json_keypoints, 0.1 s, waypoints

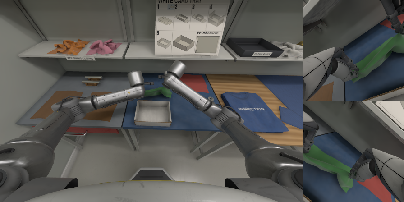R 703 -105 129, 3 0 -100, 100 9 3, 0, tips 17 42 135, 18 56 136, 7 48 68, -11 47 60. L 682 74 93, 4 0 -100, -100 -7 -3, 0, tips 17 -41 135, 26 -53 135, 3 -51 136, -12 -51 131. Base. Head 0 50. Camera 134 0 629, 64 0 -77, 0 -100 0
{"right": {"points": [699.3, -106.0, 248.8, 693.2, -106.3, 128.6, 713.1, -104.6, 129.2], "thumb": [17.0, 41.9, 135.3], "index": [18.2, 56.1, 135.9], "middle": [6.8, 48.5, 67.7], "ring": [-10.8, 46.7, 60.2]}, "left": {"points": [677.4, 74.6, 212.5, 671.7, 73.3, 92.3, 691.6, 74.8, 93.0], "thumb": [16.9, -41.3, 135.0], "index": [26.3, -53.2, 135.4], "middle": [3.2, -51.3, 135.5], "ring": [-11.6, -50.5, 131.2]}, "base": [0.0, 0.0, 0.000], "head": [0.001, 0.873]}

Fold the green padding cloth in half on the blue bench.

{"right": {"points": [685.3, -107.9, 231.0, 675.7, -108.8, 111.0, 695.6, -107.1, 111.0], "thumb": [21.9, 78.3, 117.7], "index": [24.7, 21.8, 117.0], "middle": [6.8, 47.8, 68.1], "ring": [-10.8, 46.1, 60.3]}, "left": {"points": [658.1, 71.0, 192.7, 648.6, 70.0, 72.7, 668.5, 71.7, 72.8], "thumb": [21.4, -76.5, 118.1], "index": [19.0, -33.1, 126.0], "middle": [6.0, -42.1, 129.4], "ring": [-11.6, -51.8, 131.3]}, "base": [0.0, -0.1, -0.001], "head": [0.018, 0.870]}
